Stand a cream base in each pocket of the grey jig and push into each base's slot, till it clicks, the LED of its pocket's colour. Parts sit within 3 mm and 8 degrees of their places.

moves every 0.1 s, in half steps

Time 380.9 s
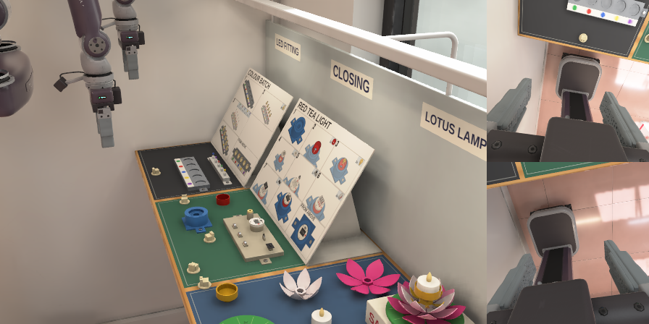C523 R414616567499600500531500405094e398491560 L417597656501600500531500405094e375485645

R497498499 L497498499
R497504499 L497504499
R499516498e500518500 L497516499e500518500
R500532500e499534498 L499532498e499534498
R497544499e501544502 L499544498e500544500
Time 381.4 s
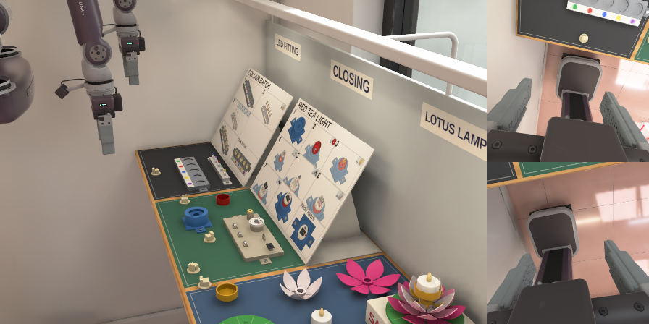C523 R414622567499600500531500405094e398496560 L417602655501600500531500405094e375489645

R497550499e507550503 L497550499e506548501
R497548499e504548502 L497546499e504546502
R500540500e500542500 L498540501e500542500
R499538498e500540500 L497538499e500542500
R497538499e500540500 L497538499e500540500
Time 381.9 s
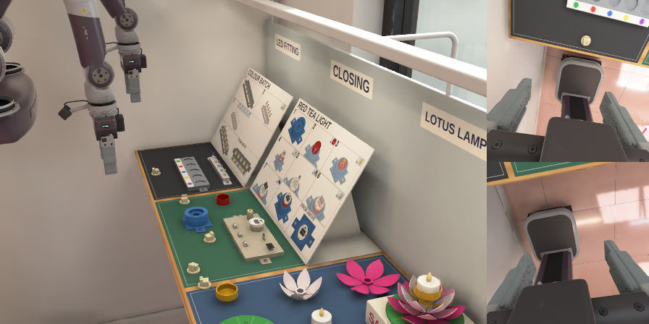C523 R414635566499600500531500405094e399508560 L417615656501600500531500405094e375502645

R497534499e497536499 L499534498e499538498
R499522498e491526497 L499522498e493530497
hold
R497500499
hold
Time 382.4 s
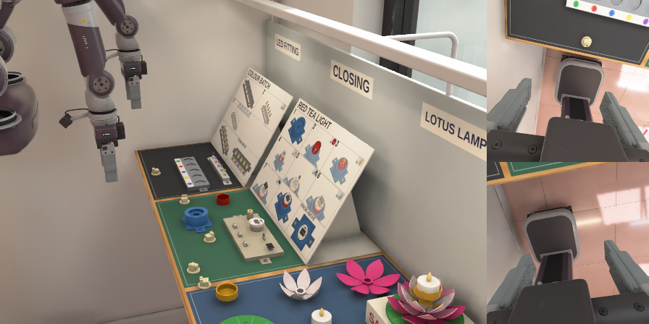C523 R414639566499600500531500405094e397514559 L417619655501600500531500405094e374508645

hold
hold
R510500493 L503514498
R525498483 L508530494500502500460
R543498468 L516552489500510500460
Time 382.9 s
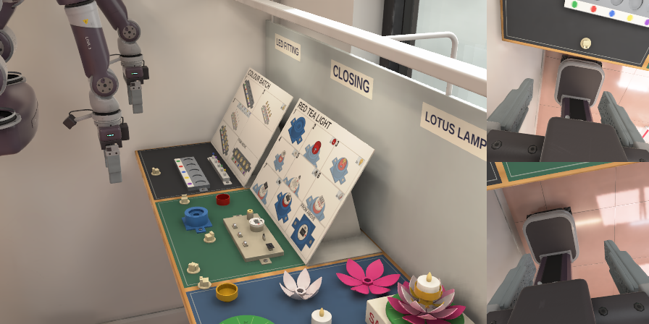C523 R418639564499600500531500405094e399514558 L418624655501600500530500405074e377510645

R559500455 L524572486500526500460
R570500440 L529588482500556500488
R573498430499500498500 L531596481501582497500
R562498428 L531598481499596498500
R547498434 L531598481499604498500
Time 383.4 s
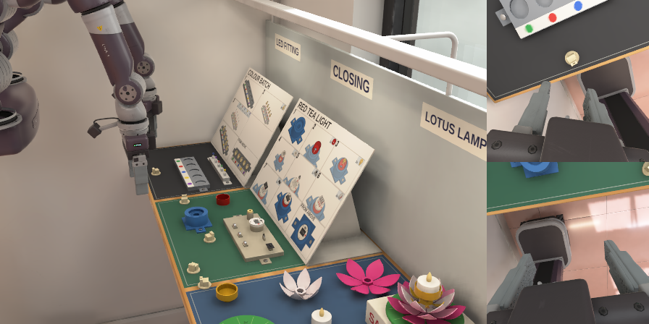C523 R437639548499600501531501405094e408517547 L427649650499600500463499407046e393529645

R532498451498500497500 L524592486499606498500
R517498469 L515576490499600498500
R507496485 L507554495501578497500
L502534499501554497500
L498516501499526498500
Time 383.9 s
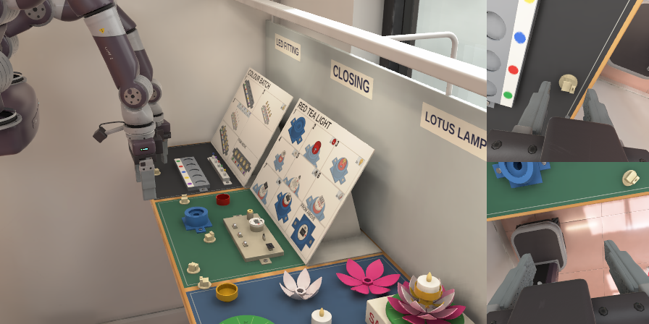C523 R441639542500600500532500405094e410518542 L431666648499600500411499454046e401546644

R497500499 L498504501499508498500
L498498501
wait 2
R498498501
R498496501
R497496502 L497498499
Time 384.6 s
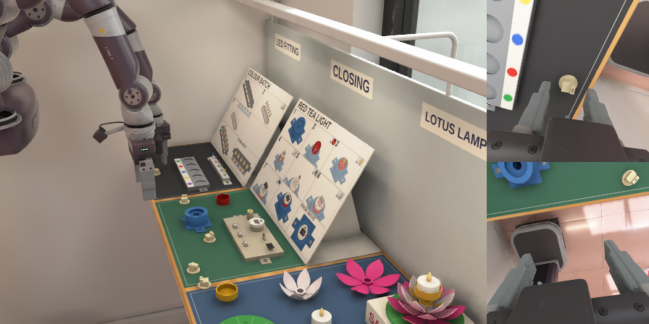C523 R441639542500600500532500405094e410518542 L431666648500600500410500455046e401546644

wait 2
L498498501
hold
L497504502500500500482
L496518501500502500500
L497526499
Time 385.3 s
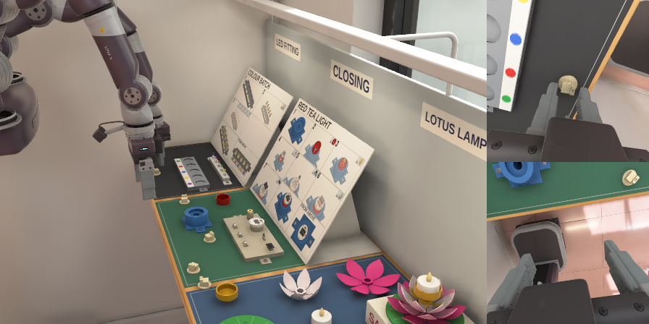C523 R441638542500600500532500405094e409518542 L431668648500600500410500456028e401548644

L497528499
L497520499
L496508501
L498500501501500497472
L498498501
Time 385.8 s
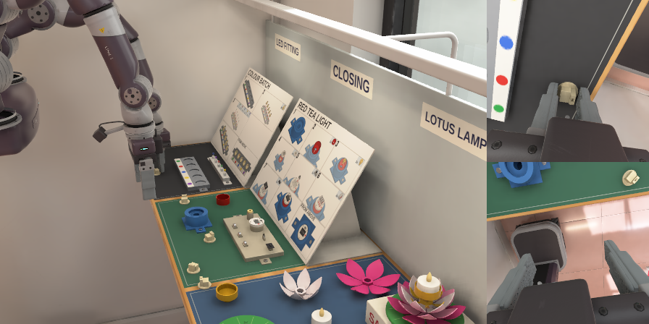C523 R441639542500600500532500405094e409518542 L430672648500600500410500456018e402552644

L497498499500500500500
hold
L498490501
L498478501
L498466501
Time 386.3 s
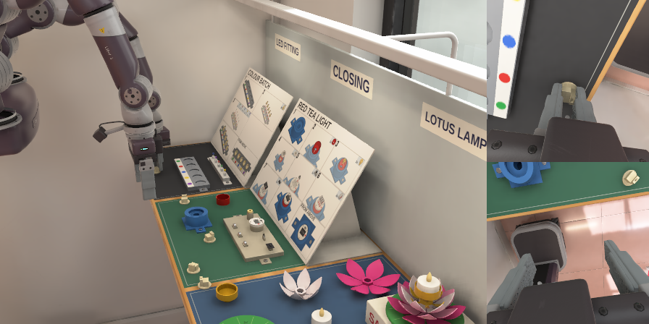C523 R441639542500600500532500405094e409518542 L430670648500600500410500456018e402550644

L498458501
L501460502500498500500
L506468505500492500500
L510478510500480500500
L515484514500462500500
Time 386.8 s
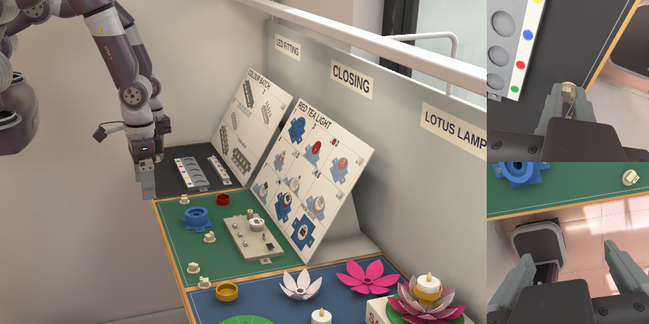C523 R441639542500600500532500405094e409518542 L432661650501600500414501449018e399543644

L519490516500442500500
L521492520500424500500
L525494522500410500500
L526496524500402500500
L526498524502400499500
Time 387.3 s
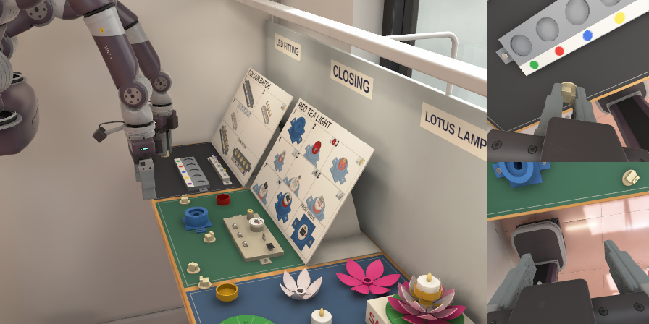C523 R441639542500600500532500405094e409518542 L438659655500600500472500404018e400545648

L527498525502398499500
L527498525502398499500
L527498525502398499500
L529500524502396499500
L526502524502398499500
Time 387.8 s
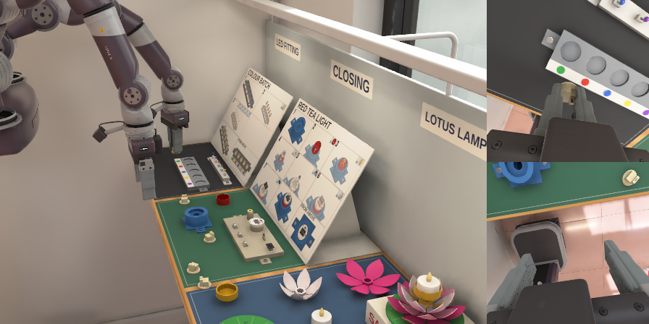C523 R441638542500600500532500405094e409518542 L446659662500600500565501424018e402550651

L526502524501398497500
L522504521501398497500
L521506520502406499500
L519510516502416499500
L513512513501434497500
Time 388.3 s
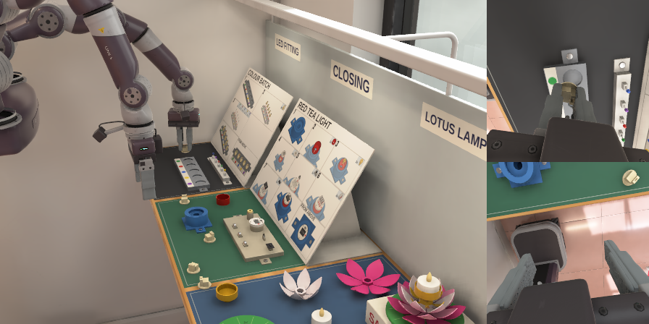C523 R441638542500600500532500405094e409518542 L453661668500600500600500505018e404558654

L506514508501454497500
L502516503500472500500
L500518500500488500500
L498514501
hold
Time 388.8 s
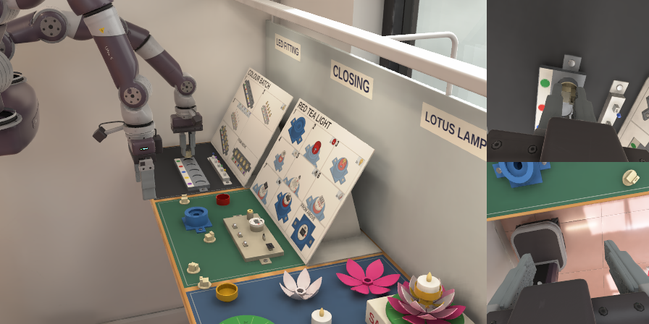C523 R441638542500600500532500405094e409518542 L454666669500600500596500528018e404563655

hold
L497498499
L497498499500498500500
hold
hold
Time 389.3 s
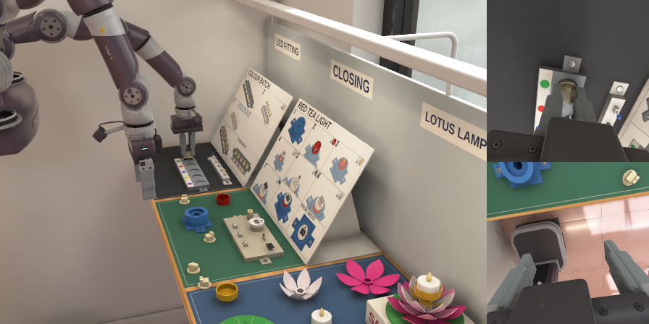C523 R441639542500600500532500405094e409518542 L454666669500600500596500529018e404563655

L499504498
L498512497
L497510499
L497506499
L497506499
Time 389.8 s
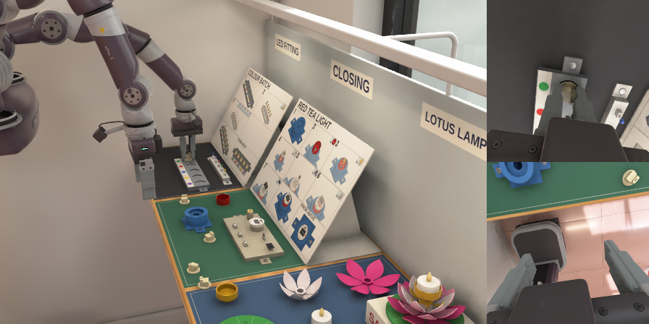C523 R441638542500600500532500405094e409518542 L454669669500600500596500529018e404565655

L497506499
L498504501
L498504501
hold
L497500499
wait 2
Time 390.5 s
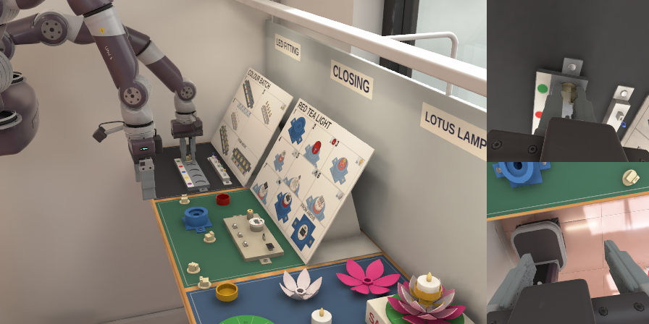C523 R441638542500600500532500405094e409518542 L454670669500600500596500529018e404567655

L497500499500500500513
hold
hold
hold
L498490501
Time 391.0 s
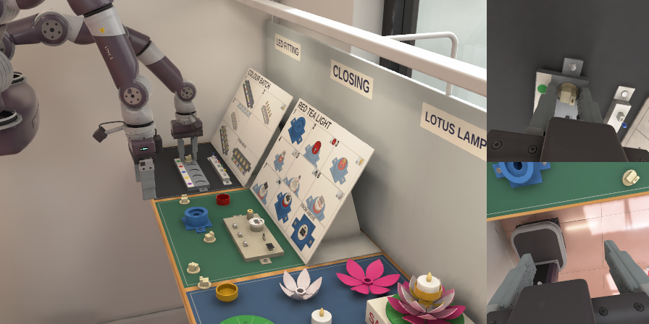C523 R441639542500600500532500405094e409518542 L454670669500600500596500529031e404567654

L498474501
L498452497500500500516
L499426488
L501422463500502500500
L501434427
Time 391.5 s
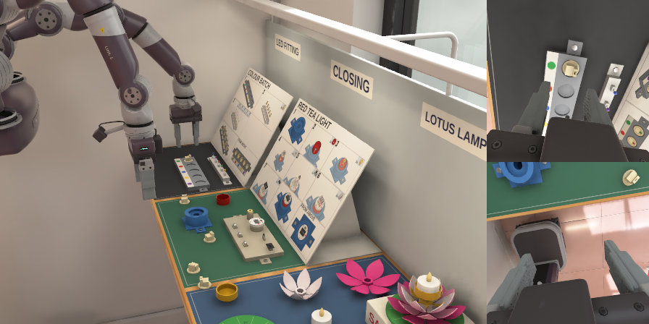C523 R441638542500600500532500405094e409518542 L455655663501600500596499528047e403554652

L501458400498504501500
L504480386498506501500
L505496383501506502500
L503500381500506500500
L502500380498506501500
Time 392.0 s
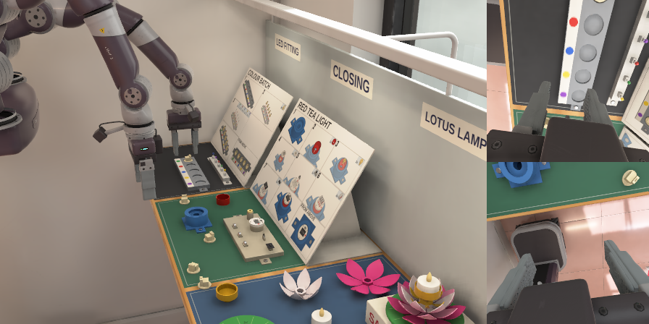C523 R441639542500600500532500405094e409518542 L456651631500600501597500524047e404548634

L503498381498504501500
L503502381499504498500
L503512384499506498500
L503532401497506499500
L500556432497504499500
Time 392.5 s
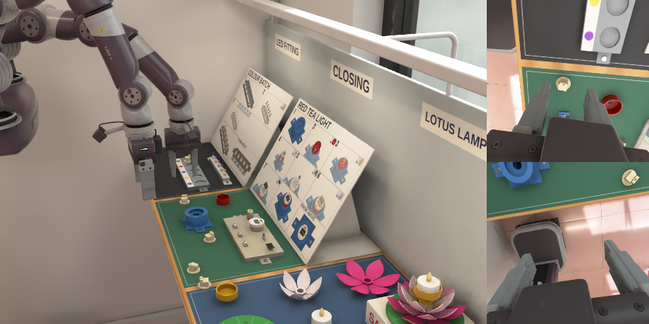C523 R441639542500600500532500405094e409518542 L458657601500600501598500519047e404556615

L500560461499504498500
L499548484
L498530497
L497512499
hold
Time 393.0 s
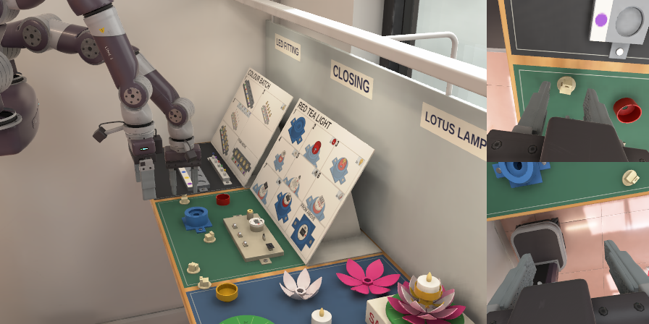C523 R441639542500600500532500405094e409518542 L458666598500600500598500518047e405567612

hold
hold
L497510499500504500482
L496522498500508500500
L494526499
L496522501
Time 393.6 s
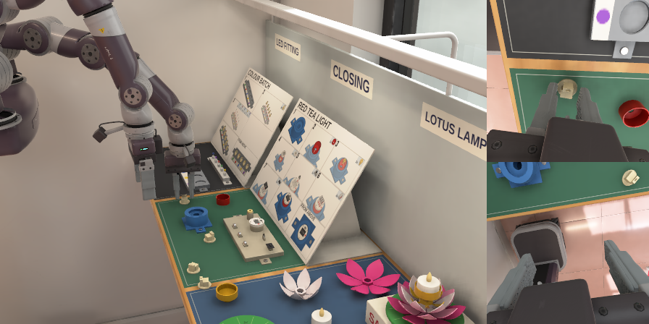C523 R441639542500600500532500405094e409518542 L458670597500600500599500514029e405570612

L497514502
L498502501499500498472
L498498501
hold
hold
L498496501
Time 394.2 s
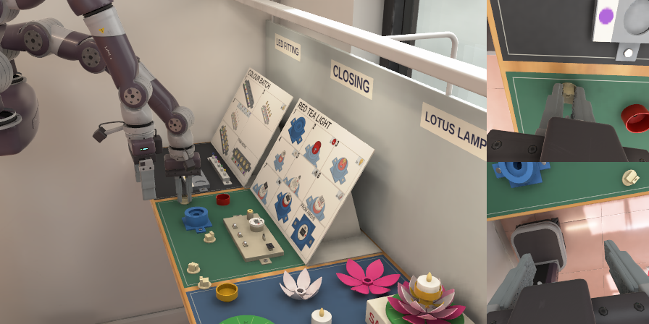C523 R441639542500600500532500405094e409518542 L458672597500600500599500514016e405572612

L498484501
L498472501
L496462501
L497452502500502500500
L498438511499508503500
